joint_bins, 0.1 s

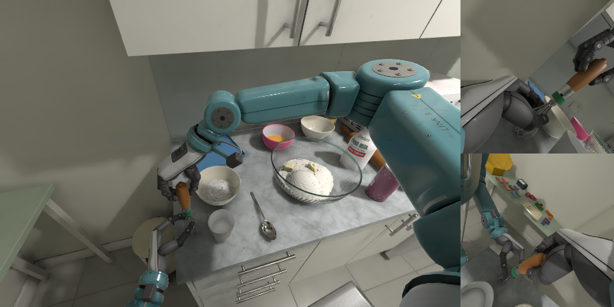R joints 102 35 -101 109 104 -45 -15, 410 -27 198, 1 1 -100, 11 99 1, 21, tips 14 28 124, 21 66 125, 3 63 125. L joints -9 7 -29 102 -2 5 91, 409 -17 73, 39 -92 3, -92 -39 -2, 17, tips 15 -29 124, 21 -59 125, 5 -63 125. Torso joints 402. Base. Head -22 41. Camera 117 -32 557, 70 -28 -66, -37 -93 0

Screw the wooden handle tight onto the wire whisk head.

133 128 124 139 94 126 185 17 128 128 128 128 128 128 128 128 128 128 128 128 128 128 128 128 6 128 128 128 128 128 128 128 128 128 128 128 128 128 128 128
